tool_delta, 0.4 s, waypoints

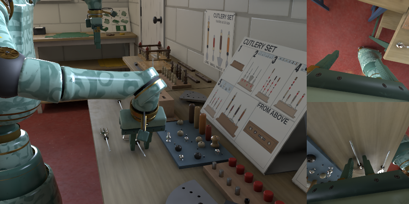R -41 387 757, -12 91 39, -97 -2 -25, 28. L -260 212 1430, 0 100 0, 24 0 -97, 110. Base. Camera 402, 0 33 94, 100 1 0

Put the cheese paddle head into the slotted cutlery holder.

R500500500499500500472 L500500500 B500500500
